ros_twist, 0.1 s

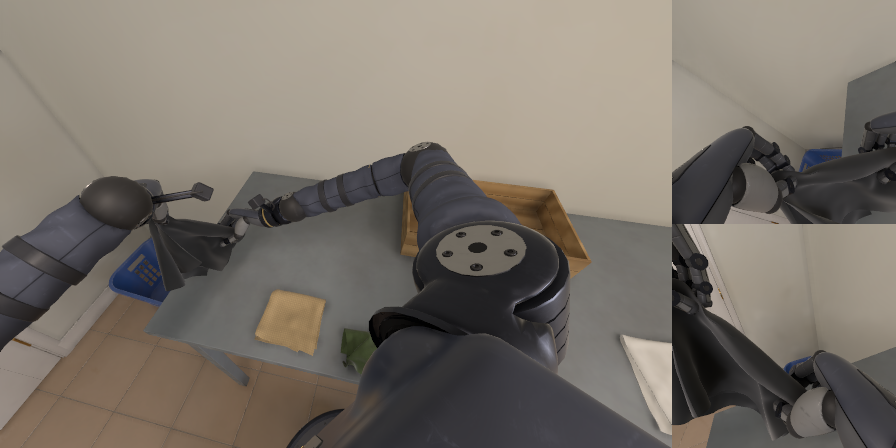R 601 -196 170, 13 77 -62, 99 -9 10, 0, tips 16 45 121, 21 61 126, 4 59 126, -13 54 122, -27 56 109. L 622 -115 313, 29 5 -96, -88 40 -24, 0, tips 19 -43 123, 22 -58 126, 4 -56 124, -13 -52 121, -27 -54 109. Base. Head -50 48. Camera 101 -60 716, 43 -51 -74, -77 -64 0

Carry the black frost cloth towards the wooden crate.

right_twist: {linear: {x: -0.012, y: -0.038, z: 0.015}, angular: {x: -0.18, y: 0.05, z: -0.04}}
right_gripper: {position: 0.000}
right_thumb: {thumb_x: 0.000, thumb_y: 0.000, thumb_z: 0.000}
right_index: {index_x: 0.000, index_y: 0.000, index_z: 0.000}
right_middle: {middle_x: 0.000, middle_y: 0.000, middle_z: 0.000}
right_ring: {ring_x: 0.000, ring_y: 0.000, ring_z: 0.000}
right_little: {little_x: -0.001, little_y: -0.010, little_z: 0.000}
left_twist: {linear: {x: -0.003, y: -0.006, z: -0.012}, angular: {x: -0.16, y: 0.07, z: -0.05}}
left_gripper: {position: 0.000}
left_thumb: {thumb_x: 0.000, thumb_y: 0.000, thumb_z: 0.000}
left_index: {index_x: 0.000, index_y: 0.000, index_z: 0.000}
left_middle: {middle_x: 0.000, middle_y: 0.000, middle_z: 0.000}
left_ring: {ring_x: 0.000, ring_y: 0.000, ring_z: 0.000}
left_little: {little_x: 0.000, little_y: 0.000, little_z: 0.000}
cmd_vel: {linear: {x: 0.000, y: 0.000}, angular: {z: 0.00}}
head: {pan: 0.00, tilt: 0.00}
